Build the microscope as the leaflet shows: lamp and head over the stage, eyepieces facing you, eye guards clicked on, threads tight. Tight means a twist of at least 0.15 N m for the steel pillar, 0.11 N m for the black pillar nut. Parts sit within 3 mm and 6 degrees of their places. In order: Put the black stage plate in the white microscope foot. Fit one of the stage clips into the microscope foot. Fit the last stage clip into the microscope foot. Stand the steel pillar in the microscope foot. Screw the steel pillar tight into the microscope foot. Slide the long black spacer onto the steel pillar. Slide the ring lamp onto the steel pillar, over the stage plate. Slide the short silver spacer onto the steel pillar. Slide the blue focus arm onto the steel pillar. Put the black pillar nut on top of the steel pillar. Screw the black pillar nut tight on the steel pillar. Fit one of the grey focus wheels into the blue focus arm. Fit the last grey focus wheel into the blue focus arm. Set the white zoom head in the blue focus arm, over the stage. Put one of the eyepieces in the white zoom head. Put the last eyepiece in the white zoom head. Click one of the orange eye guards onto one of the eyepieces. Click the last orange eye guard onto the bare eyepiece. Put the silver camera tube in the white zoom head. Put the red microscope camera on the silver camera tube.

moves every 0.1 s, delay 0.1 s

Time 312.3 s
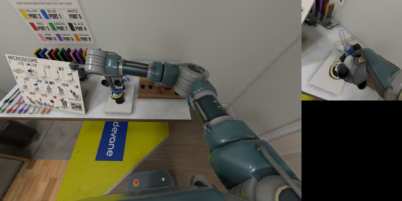C555 R458608357501600500502500600062t516509625i524586625m507586625r490543556l478542551e539571321 E494555

hold
hold
R500502499t502537492i498481498m499481496
R500503499t500513499i499493500m500493499
R500502499t500499500i500501500m500501500
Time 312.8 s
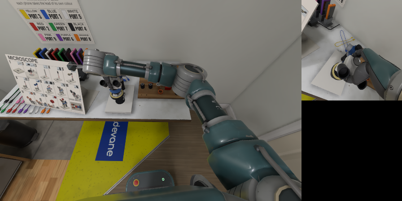C555 R457608357500600500502500600063t516508625i523586625m506586625r490543556l478542551e538571321 E494555

Rt500499500i500501500m500501500
Rt500499500i500502500m500502500
R500500499t500499500i500502500m500502500
R500489499t500496499i500506500m500505500r500499501l500499501
R500477499t500492499i500509500m500509500r500499502l500500503
